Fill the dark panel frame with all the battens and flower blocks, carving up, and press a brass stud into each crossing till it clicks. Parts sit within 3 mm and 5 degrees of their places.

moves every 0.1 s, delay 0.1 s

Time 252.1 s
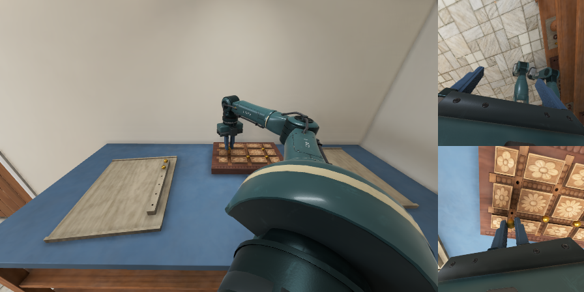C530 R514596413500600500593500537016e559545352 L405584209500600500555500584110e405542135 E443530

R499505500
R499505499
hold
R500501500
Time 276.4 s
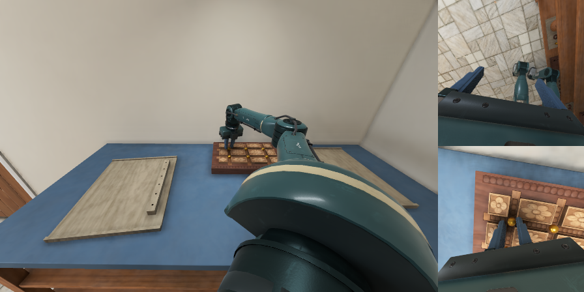C530 R515605432492598519593500537023e553548354 L405584209500600500555500584110e405542135 E443530

R499490502500500500477
R499492502
hold
R500503500
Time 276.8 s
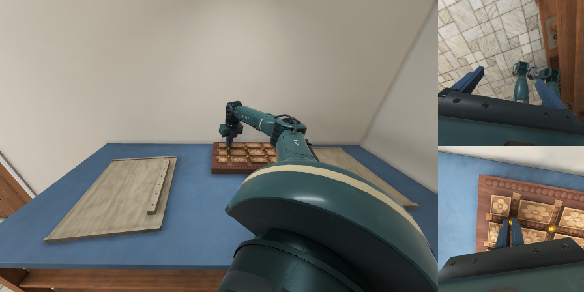C530 R514602433492598519593500537001e552548354 L405584209500600500555500584110e405542135 E443530

R500508500
R500509500
R500507500
hold
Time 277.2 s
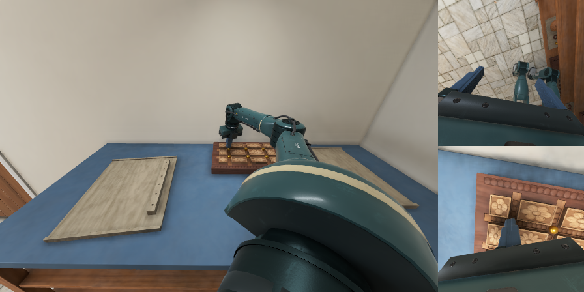C530 R514604433492598519593500537000e552548354 L405584209500600500555500584110e405542135 E443530

hold
hold
R500505500
R500508501
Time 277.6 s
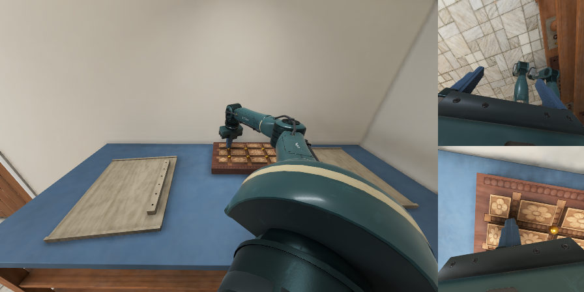C530 R514604433492598520593500537000e552548354 L405584209500600500555500584110e405542135 E443530

R500511501
R500513501
hold
hold
R501504501
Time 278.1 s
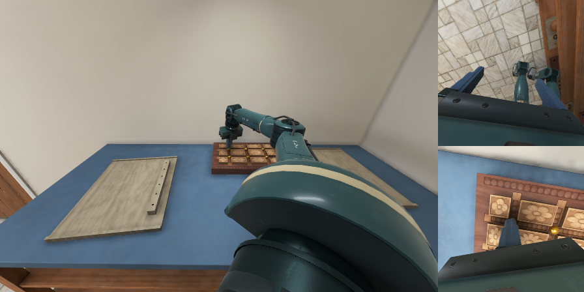C530 R514605434492598520593500537000e552549355 L405584209500600500555500584110e405542136 E443530

R501495499499500499540
R501479494500500500540
R501463486500500500540
R502461476500500500540
